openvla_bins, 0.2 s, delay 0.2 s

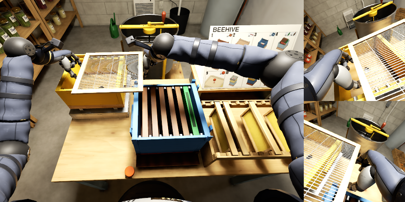R -37 -144 643, -30 57 77, -2 -81 59, 42, tips 10 8 124, 13 87 125, 6 43 73, -10 41 64, -22 39 58. L -323 -134 637, 31 55 78, 5 81 -59, 40, tips 11 -9 124, 13 -85 125, 6 -44 70, -10 -41 62, -21 -40 56. Base. Camera 704, 0 -59 -81

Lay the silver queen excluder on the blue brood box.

153 142 118 128 128 128 121 128 128 128 128 128 128 128 128 128 128 128 128 128 128 128 153 142 118 127 128 128 118 128 128 128 128 128 128 128 128 128 128 128 128 128 128 128 128 128 128
